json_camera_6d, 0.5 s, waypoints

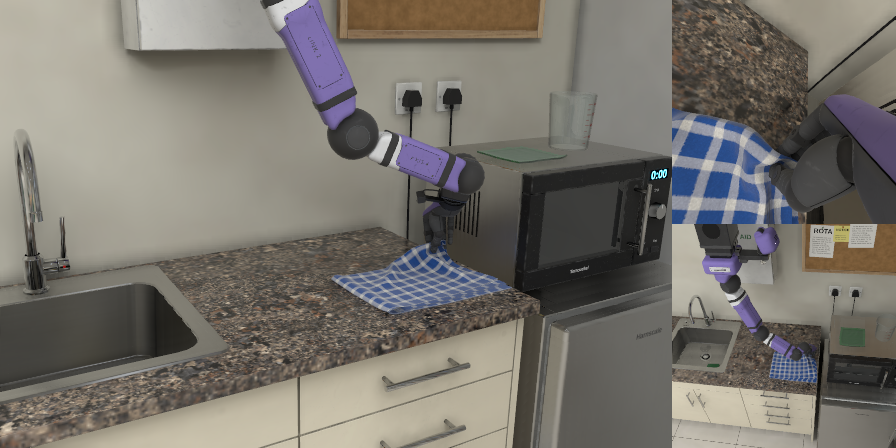R 231 57 1604, 1 97 25, -22 -25 94, 0, tips 17 44 119, 21 59 122, 5 58 124, -12 50 120, -28 52 106. Base. Camera 1451, 1 -96 -28
{"arm": {"position": [0.231, 0.057, 1.604], "rotation": [-0.975, 0.061, -0.211, -0.220, -0.247, 0.944], "gripper": 0.000, "thumb": [0.017, 0.044, 0.119], "index": [0.021, 0.059, 0.122], "middle": [0.005, 0.058, 0.124], "ring": [-0.012, 0.050, 0.120], "little": [-0.028, 0.052, 0.106]}, "base": [0.000, 0.000, 0.000]}

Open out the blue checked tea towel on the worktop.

{"arm": {"position": [0.229, 0.054, 1.596], "rotation": [-0.986, 0.038, -0.161, -0.165, -0.247, 0.955], "gripper": 0.000, "thumb": [0.022, 0.077, 0.098], "index": [0.020, 0.031, 0.110], "middle": [0.005, 0.044, 0.117], "ring": [-0.013, 0.050, 0.119], "little": [-0.028, 0.053, 0.107]}, "base": [0.000, 0.000, 0.000]}
